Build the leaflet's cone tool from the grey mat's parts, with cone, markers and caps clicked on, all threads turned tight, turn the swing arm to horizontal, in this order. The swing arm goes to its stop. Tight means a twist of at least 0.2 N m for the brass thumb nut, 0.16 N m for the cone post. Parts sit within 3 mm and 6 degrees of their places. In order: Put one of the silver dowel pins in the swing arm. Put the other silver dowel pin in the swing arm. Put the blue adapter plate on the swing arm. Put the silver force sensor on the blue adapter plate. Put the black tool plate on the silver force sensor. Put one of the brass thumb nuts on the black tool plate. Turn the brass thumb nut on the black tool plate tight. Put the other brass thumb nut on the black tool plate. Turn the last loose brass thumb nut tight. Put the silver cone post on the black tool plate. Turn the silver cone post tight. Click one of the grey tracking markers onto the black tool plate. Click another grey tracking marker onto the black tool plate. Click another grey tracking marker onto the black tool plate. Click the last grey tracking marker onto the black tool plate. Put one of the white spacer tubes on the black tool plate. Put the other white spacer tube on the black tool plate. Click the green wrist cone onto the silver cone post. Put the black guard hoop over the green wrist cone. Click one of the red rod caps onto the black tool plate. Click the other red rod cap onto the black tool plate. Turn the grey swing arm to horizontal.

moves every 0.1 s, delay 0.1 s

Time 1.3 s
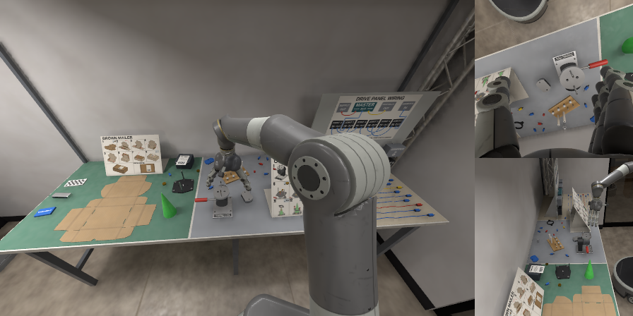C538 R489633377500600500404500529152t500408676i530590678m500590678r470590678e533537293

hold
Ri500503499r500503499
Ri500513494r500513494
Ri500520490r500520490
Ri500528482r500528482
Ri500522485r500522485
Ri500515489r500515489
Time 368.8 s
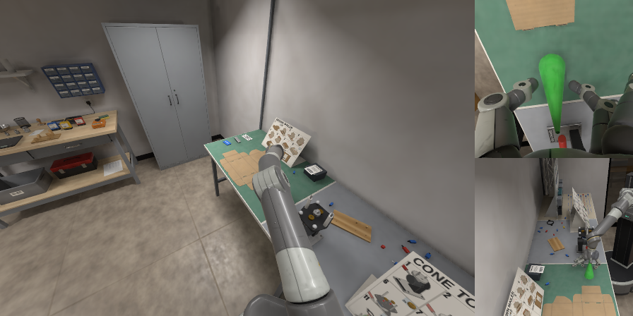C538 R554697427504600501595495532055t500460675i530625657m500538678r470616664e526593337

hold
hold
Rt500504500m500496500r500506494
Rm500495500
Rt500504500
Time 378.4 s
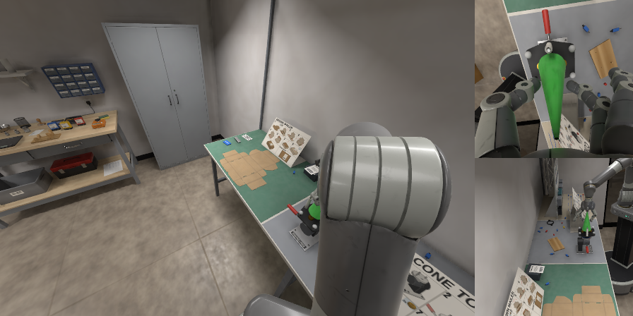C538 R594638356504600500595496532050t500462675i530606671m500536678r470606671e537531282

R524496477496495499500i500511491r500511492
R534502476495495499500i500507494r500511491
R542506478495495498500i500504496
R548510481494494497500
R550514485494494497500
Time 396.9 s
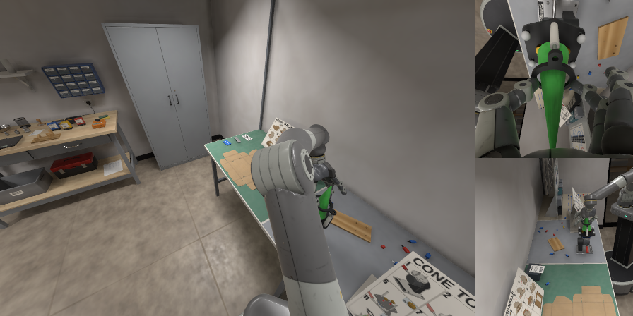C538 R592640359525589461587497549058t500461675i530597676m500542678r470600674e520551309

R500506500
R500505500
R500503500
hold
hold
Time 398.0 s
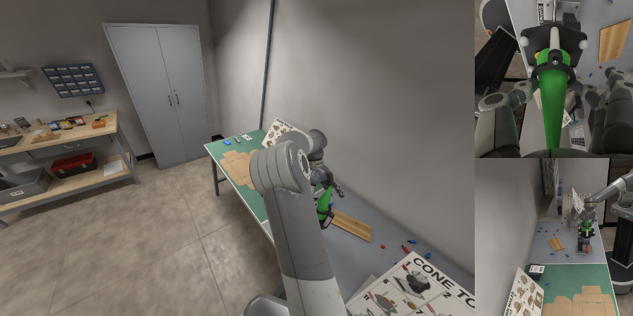C538 R592645359525589461587498549058t500461675i530597676m500542678r470600674e520552310

hold
R501501499
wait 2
R500501500t500518495i500506496m500469491r500506496
Rt500503499i500519488m500489498r500517489
Rt500492501i500521487m500503500r500518488
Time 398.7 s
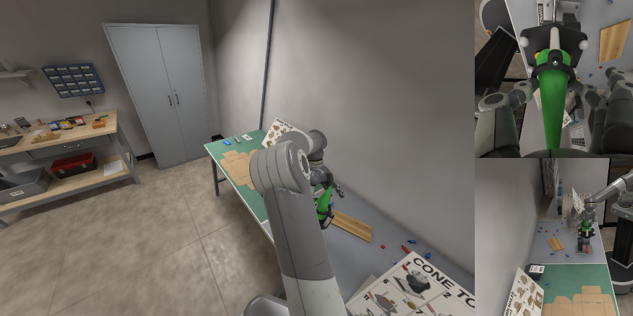C538 R592646359525589461587498549058t500460675i530600674m500542678r470603673e520552311

Rt500490501i500519487m500505500r500515489
Rt500489500i500512490m500507500r500509492
Rt500490500i500507494m500507500r500507494
Rt500493500m500505500
R501499499t500497500m500501500
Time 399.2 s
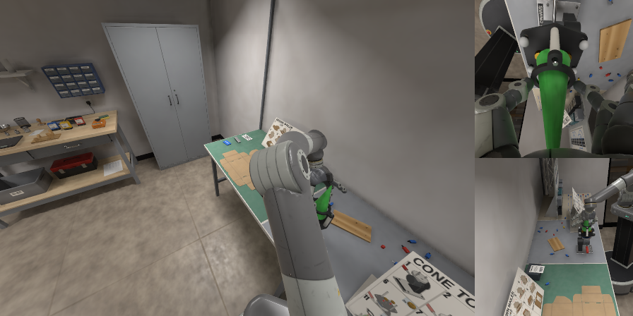C538 R592646359525589461587498549073t500451676i530623658m500547678r470622659e520553311

R503490497501500501500t500502500m500499500
R506481494502500501500m500498500
R512475488503499501500t500503500
R519474483504498502500t500504500m500496500
R529477481505497503500t500512500m500488500
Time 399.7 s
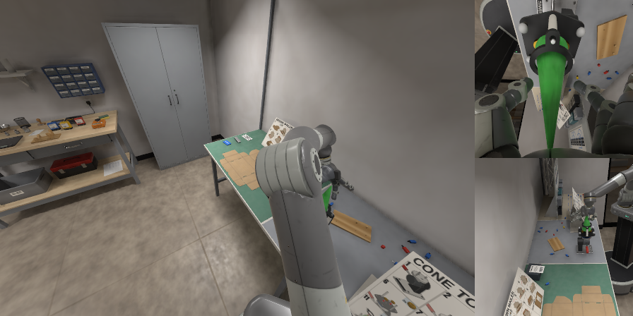C538 R596637355524590465586497550074t500450676i530625657m500547678r470625657e522547306

R538482481506497504500t500512500m500488500e520485484
R545493486506498504500t500512500m500488500e523492494
R549504490506498503500t500512500m500488500e527498503
R551514493506498503500t500512500m500488500
R549521495506498503500t500501500m500498500
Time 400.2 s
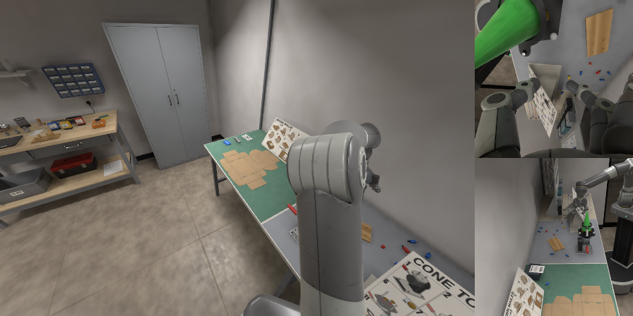C538 R619633347519595476584497554042t500465676i530625657m500531678r470625657e534540299

R547527496505498502500t500505499i500498501m500493498r500498501
R545532496505498502500t500502500i500500499m500499500r500500499
R543535496506498502500t500506499i500498501m500492498r500499500
R542536496506498502500t500502500i500502499m500499501r500502499
R540537497505498502500t500502500i500501500m500498500r500501500
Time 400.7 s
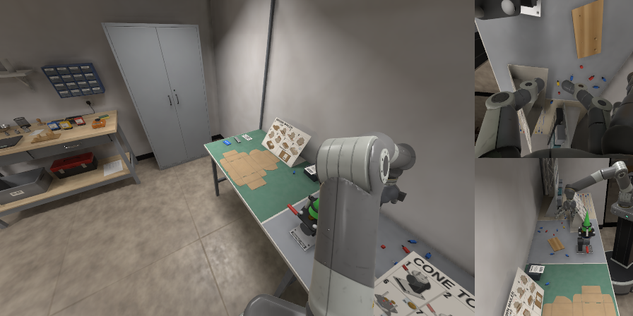C538 R644650345513598485582498557028t500472675i530623658m500523677r470623657e552547308

R539538498505498502500t500506499i500496504m500492498r500497503
R539539498505498502500t500501500i500499500m500499500r500499501
R539539497505498501500t500505499i500498501m500493498r500498502e537525510
R539539497505498501500t500499501i500503497m500505502r500502498e538527508
R537540499505499502500
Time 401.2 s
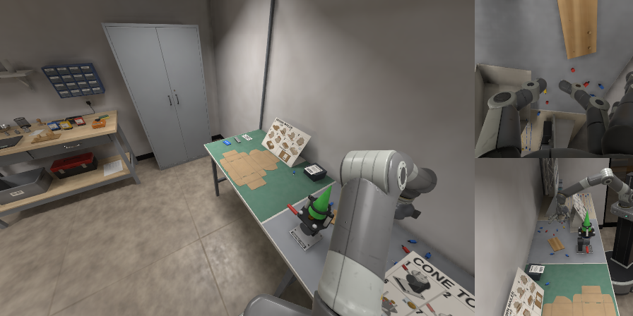C538 R666671343509599492580497560019t500475675i530622659m500518676r470623658e574560315

R537541498505499502500
R537542498505498502500r500504497
R534542498505498501500
R530542499504499501500r500503497
R523539500503499501500
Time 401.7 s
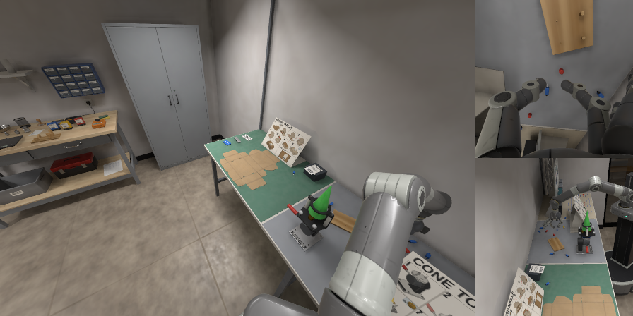C538 R686693342504600499579497562026t500474676i530625657m500523678r470624657e597578315

R516535500503499500500
R509529500
R503523501
R500513501501500500500
R500504501
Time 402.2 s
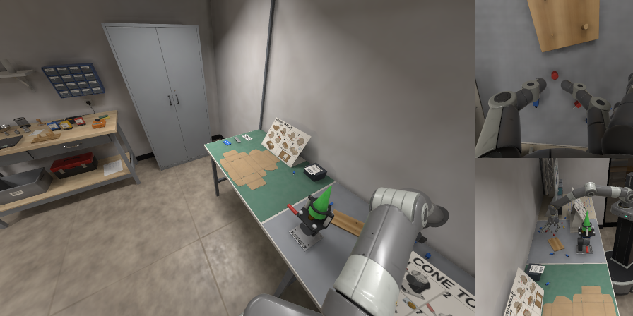C538 R692709341503600502578496562026t500474676i530625657m500523678r470625657e607592313

hold
hold
hold
hold
R499499501
hold
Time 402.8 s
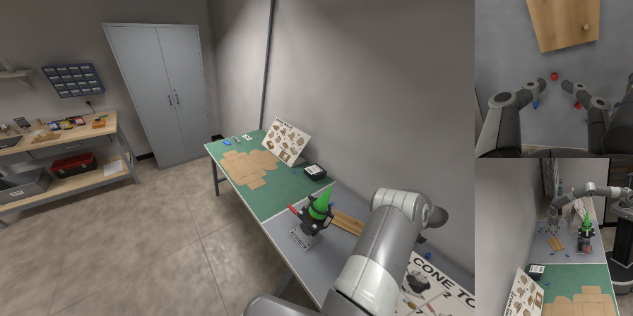C538 R692710341503600503578496562026t500474676i530625657m500523678r470625657e608592313

hold
hold
R501507500
R503513501
R502515501
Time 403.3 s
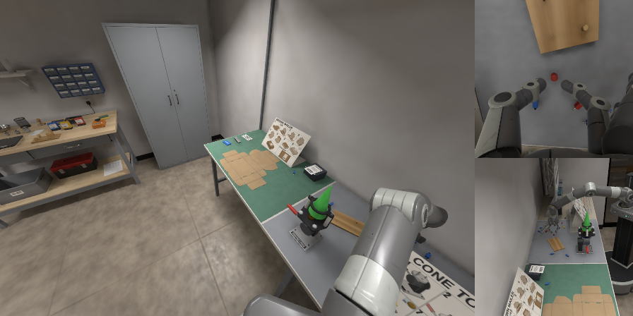C538 R692710342504600503578496562026t500474676i530625657m500523678r470625657e608593313

R501513500
R500511500
R500508500e500507503
R500505500
hold
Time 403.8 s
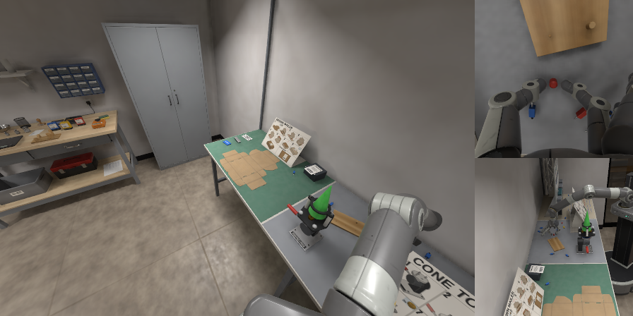C538 R693717342503600503578496562026t500474676i530625657m500523678r470625657e609598314

hold
Rt500504500m500496500
Rt500505500m500495500
Rm500495500
Rt500505500m500495500
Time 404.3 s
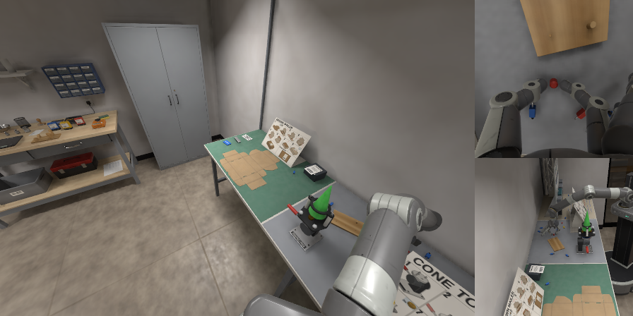C538 R693717342503600503578496562020t500477676i530625657m500520678r470625657e609598314

Rt500504500m500495500
Rt500504500m500495500
Rt500499500m500499499
Rt500504499i500498502m500493497r500498502
Rt500508497i500494505m500487494r500493506
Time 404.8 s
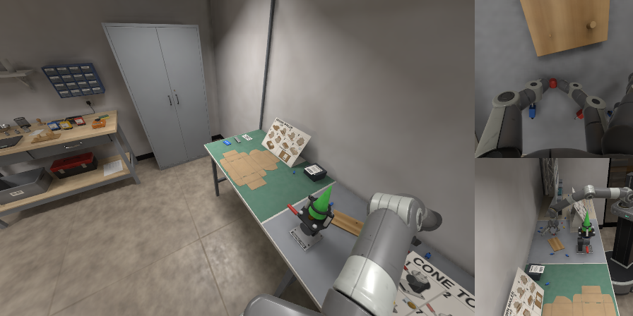C538 R693717342503600503578496562014t500479676i530625657m500516678r470625657e609598314

Rt500512496i500493506m500483493r500493506
Ri500492506r500492506
Rt500511496i500492506r500492506
R500502500i500492506r500492506
Ri500492505r500492505
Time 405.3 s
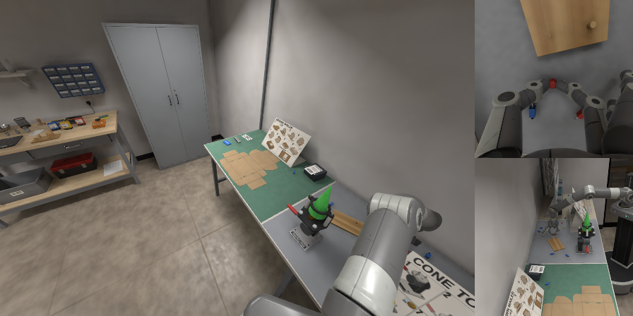C538 R693717342503600503578496562010t500480675i530614665m500514677r470614665e609598314

Ri500492505r500492505
Ri500492505r500492505
R500499500i500492505r500492505
R499495500i500492505r500492505
R497486501i500492504r500494503
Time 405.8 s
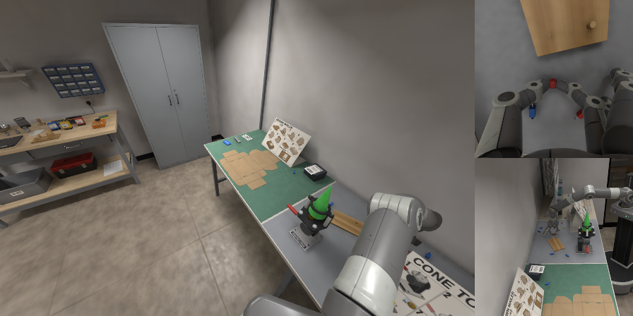C538 R693717342503600503578496562010t500481675i530603673m500514677r470602673e609598314

R493477501
R485471503
R477468504t500511496i500498501r500498501
R469463505499499500500
R463460504
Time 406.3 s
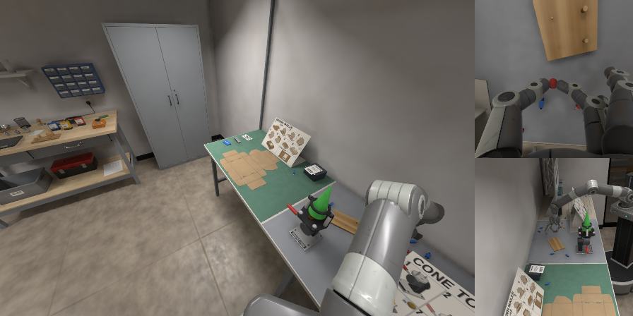C538 R686705343504600503578495562010t500481675i530596676m500514677r470597675e602586315

R460459504500499501500
R459459503
R459460503499499501500e462464495
R458461503499498501500e461467493
R457461504
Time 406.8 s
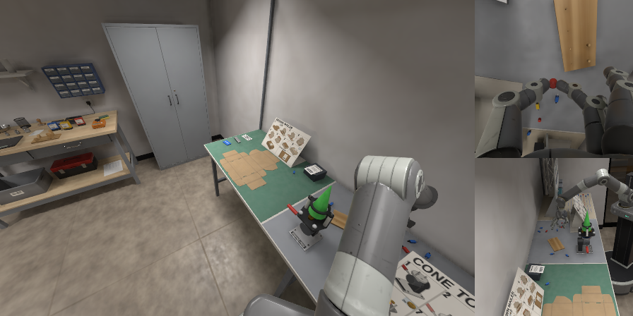C538 R663680346504600504576494564010t500481675i530595676m500514677r470596676e583563313

R457461503499499501500
R457461502499498501500
R457461502
R457461502498499501500
R457462501498498501500
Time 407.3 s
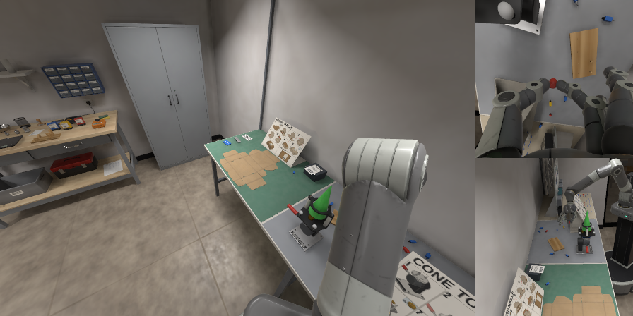C538 R639659347504600504575494566010t500481675i530595676m500514677r470596676e562544303

R455464500499498501500
R454466498499498501500
R454469497
R456474497499499501500
R460482497499498501500
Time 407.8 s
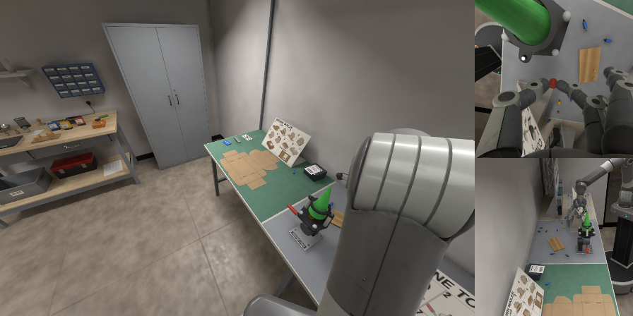C538 R614640347504600504573494569010t500481675i530595676m500514677r470596676e548532283

R466489497
R475497497
R483504498
R491504500
R497502500m500486495r500499500
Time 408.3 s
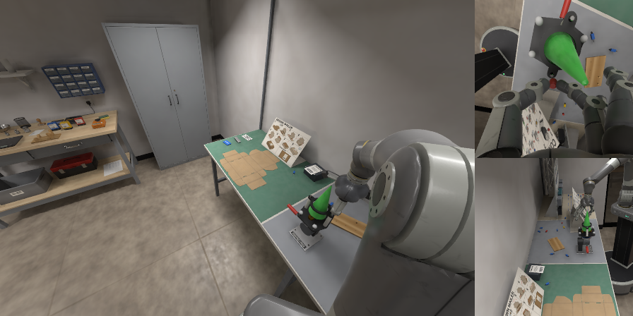C538 R600637345504600503571495570010t500481675i530595676m500514677r470596676e545527270

R500500500500499501500
hold
hold
hold
hold
R500500499
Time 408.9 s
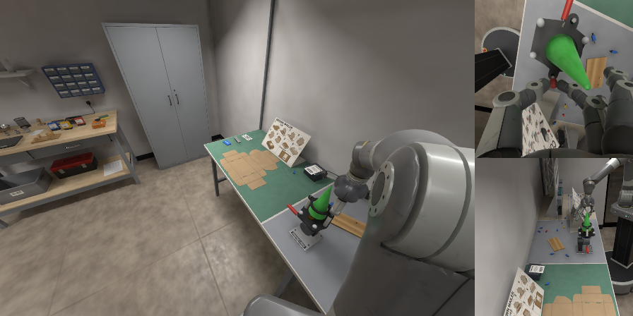C538 R600638345503600503571496570010t500481675i530595676m500515678r470595676e545527270

R501500499
hold
hold
hold
R499504501
R499508501
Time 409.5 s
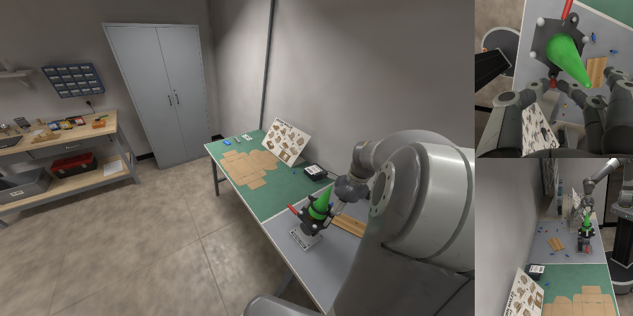C538 R600638345503600503571496570010t500481675i530595676m500515678r470595676e545527270

R499509501
R500508501
R500506500
R500504500
R500504500
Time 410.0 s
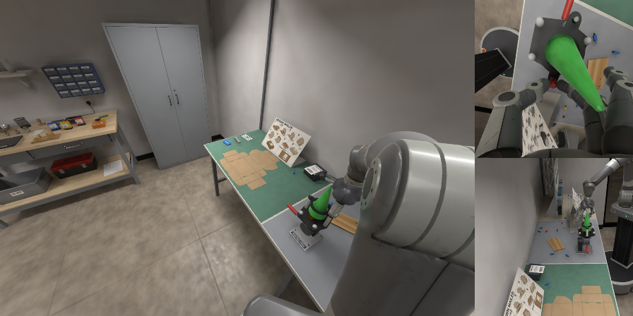C538 R600642346503600503571496570010t500481675i530595676m500515678r470595676e545528273

R500504499
hold
hold
hold
R500502500
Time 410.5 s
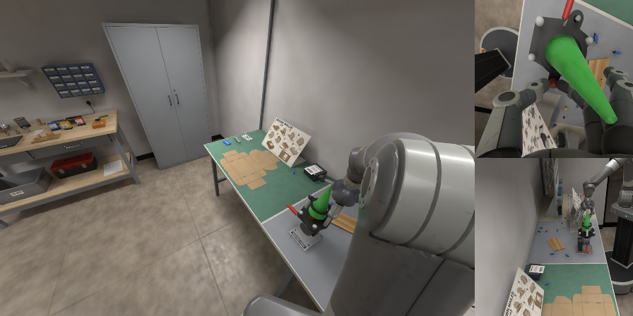C538 R599643345503600503571496570010t500481675i530595676m500515678r470595676e544528274

R500503500
R500504500
R500505500
R500505500
R500506500e496502505
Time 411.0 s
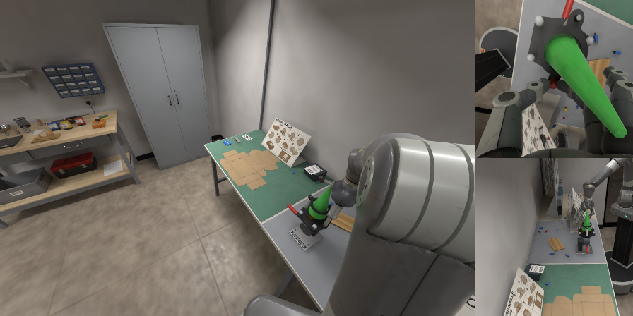C538 R600645346503600503571496570010t500482675i530595676m500515678r470595676e545528275

R500506500
R500506500
hold
R500505500
R500503500
R500500500
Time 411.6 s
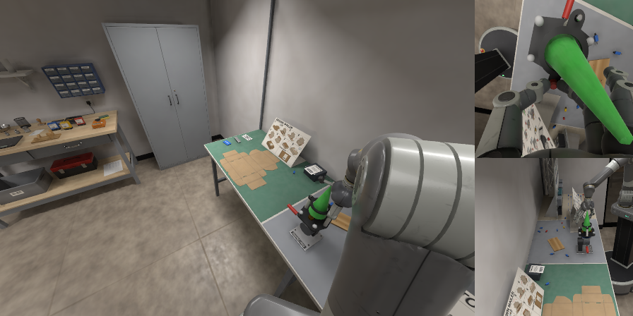C538 R600645346503600503571495570010t500482675i530595676m500515678r470595676e544528276

R500499500
R500498500m500484493
R500497500
hold
hold
R500499500
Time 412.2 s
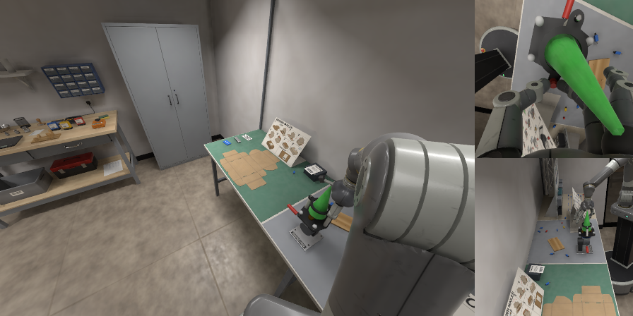C538 R599644345503600503571496570010t500481675i530595676m500515678r470595676e544528275

R500500500t500508497m500488495
Rt500503499m500496499
Rt500499500m500501500
Rt500498500m500502500
Rt500497500m500503500
Rt500496500m500503500
hold
Rt500499500i500511494m500503500r500511494
Rt500499500i500517491m500503500r500517491
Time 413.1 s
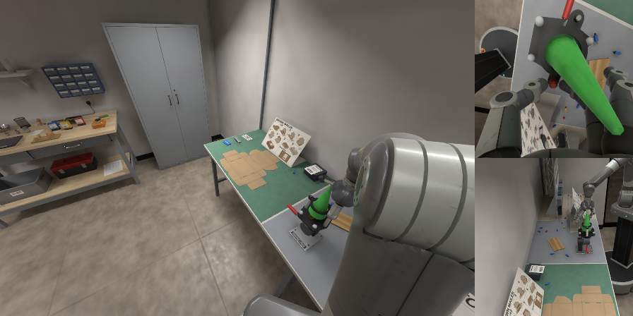C538 R599644345503600503571496570020t500477675i530595676m500520678r470595676e544528275

Ri500520488r500517490
R500499500t500498500i500516489m500503499r500516489
R503492499i500512490r500514489
R507486499i500509492m500501500
R514491498500499500500i500506495r500507495
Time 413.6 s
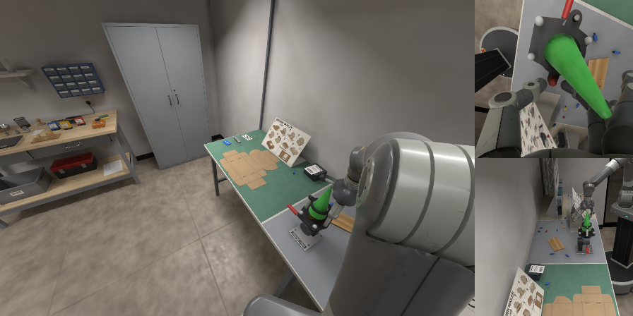C538 R600642345503600503571496570025t500475676i530619661m500523678r470620661e544528274

R521501497500497500500i500504497
R529511497500497500500
R535519495500497500500
R541525493500496499500
R546528492500495499500
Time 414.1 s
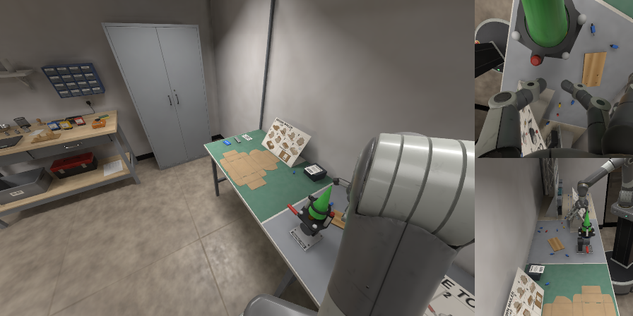C538 R615646343503600503567496574025t500475676i530625657m500523678r470624657e547531281

R549528492500495500500
R550527491501495500500
R550526489501494499500
R550525487501494499500
R550524485501494499500e535521516
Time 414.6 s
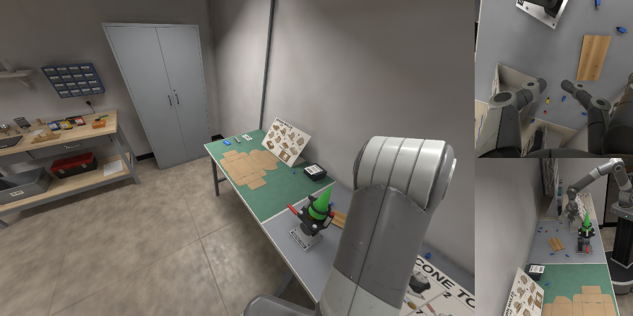C538 R642661338502600503559497581025t500475676i530625657m500523678r470624657e563541297

R550524483501494499500r500500499
R548525481501494499500
R546526478501493499500r500501499
R544526475500493499500
R542526472500493499500
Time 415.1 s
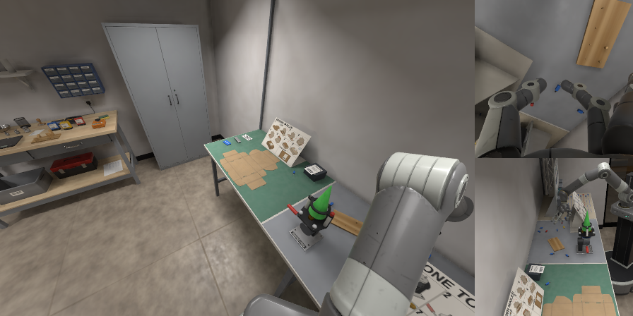C538 R668676327501600503548497588025t500475676i530625657m500523678r470625656e584553303

R539527469501493499500
R536528466501493499500
R534527463501493499500
R531526460501492499500
R528522457500492499500e528517482
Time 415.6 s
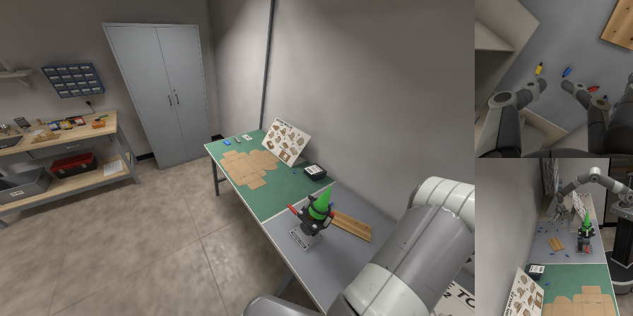C538 R689691308501600504535496593025t500475676i530625657m500523678r470625657e605566297

R526518456500492499500e525515481
R522513459500493499500e521511478
R517510462500494499500e517508479
R513513471500495499500e515510484
R508520481e513513491
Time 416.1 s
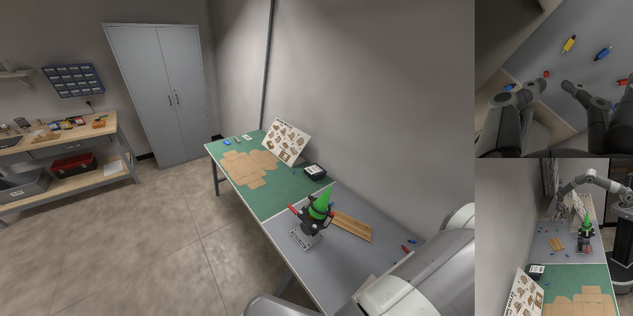C538 R701700286501600504522496597025t500475676i530625657m500523678r470625657e619573286

R504523489500499500500e511514495
R501521495e508512498
R500513499
R500504500500500499500
hold
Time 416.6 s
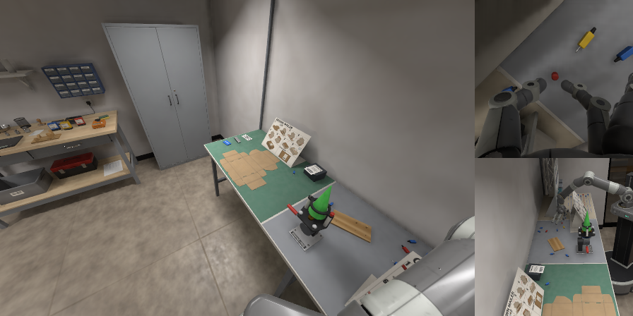C538 R702710281500600504520496598025t500475676i530625657m500523678r470625657e624580282

hold
R500506502
R500512504
R500515502
R500513501
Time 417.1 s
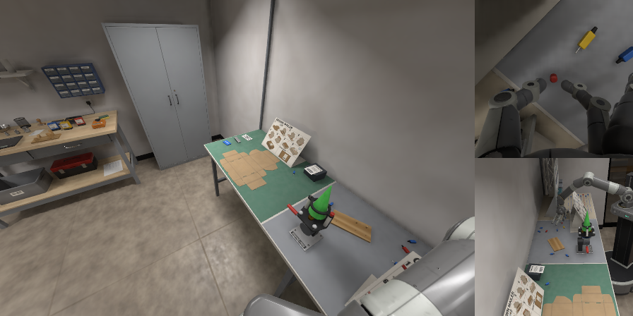C538 R702713282501600504520496598025t500475676i530625657m500523678r470625657e625582283

R499511500
R499508500
R500504500
hold
Rt500499501
Rt500503501m500496500
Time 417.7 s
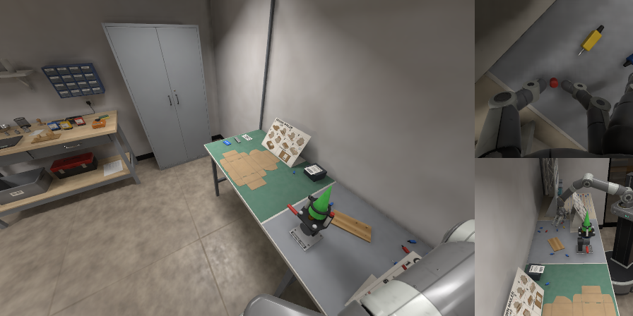C538 R703717282501600504520496598025t500475675i530625657m500523678r470625657e626585283

Rt500504501m500495500
Rt500505500m500495500
Rt500506500m500495500
Rt500506500m500495500
Rt500505500m500495500
Rt500502499m500497499
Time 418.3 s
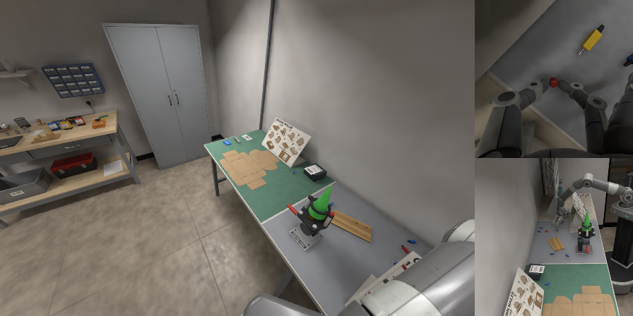C538 R703717282501600504520496598013t500481676i530625657m500517679r470625657e626585283

Rt500505498i500496504m500490496r500496504
Rt500510496i500493506m500484493r500493506
Rt500512495i500493506m500483492r500493506
Rt500512495i500492506m500483493r500492506
Ri500492506r500492506
Ri500492506r500492506
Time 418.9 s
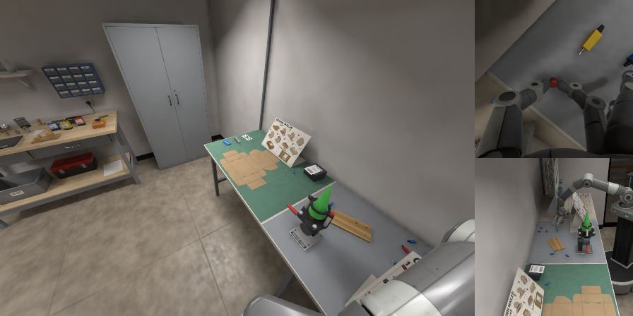C538 R703717282501600504520496598010t500482676i530617663m500515678r470618663e626585283

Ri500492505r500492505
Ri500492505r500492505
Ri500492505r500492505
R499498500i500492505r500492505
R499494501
